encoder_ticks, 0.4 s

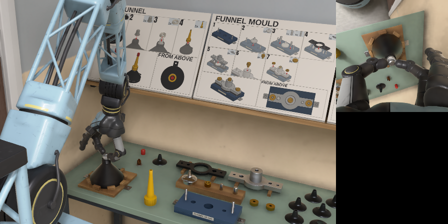R joints -7 37 15 110 -1 29 -58, 657 240 930, 3 17 -99, 22 96 17, 17, tips 0 -22 158, 30 94 176, 0 18 160, -30 95 177. Torso joints 540. Camera -384 -530 1607, 83 42 -37, 46 -88 3
1973,2464,2217,3304,2041,2380,1387,17,0,-22,158,30,94,176,0,18,160,-30,95,177,540

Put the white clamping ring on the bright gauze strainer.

1972,2474,2215,3306,2038,2369,1387,2,0,-17,156,30,94,176,0,10,156,-30,95,177,540
